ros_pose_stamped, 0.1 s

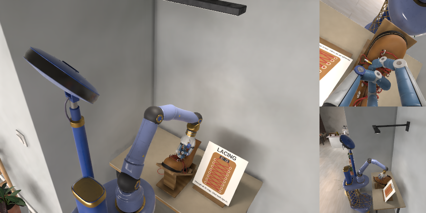R 437 -69 1041, -44 -1 -90, 0 100 -1, 12, tips 0 27 99, 8 2 135, -7 2 135. Base. Camera -517 -618 2174, 65 50 -57, 62 -79 2
pose: {position: {x: 0.4373, y: -0.0688, z: 1.0411}, orientation: {x: -0.002, y: -0.975, z: 0.006, w: 0.224}}
gripper: {position: 0.0121}
thumb: {thumb_x: 0.0000, thumb_y: 0.0266, thumb_z: 0.0989}
index: {index_x: 0.0075, index_y: 0.0022, index_z: 0.1349}
middle: {middle_x: -0.0074, middle_y: 0.0020, middle_z: 0.1350}
base: {forward: 0.0000, left: 0.0000, turn_left: 0.000}

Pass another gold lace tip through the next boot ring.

pose: {position: {x: 0.4397, y: -0.0418, z: 1.0369}, orientation: {x: -0.004, y: -0.977, z: 0.001, w: 0.215}}
gripper: {position: 0.0000}
thumb: {thumb_x: 0.0000, thumb_y: 0.0266, thumb_z: 0.0988}
index: {index_x: 0.0031, index_y: 0.0012, index_z: 0.1320}
middle: {middle_x: -0.0026, middle_y: 0.0017, middle_z: 0.1325}
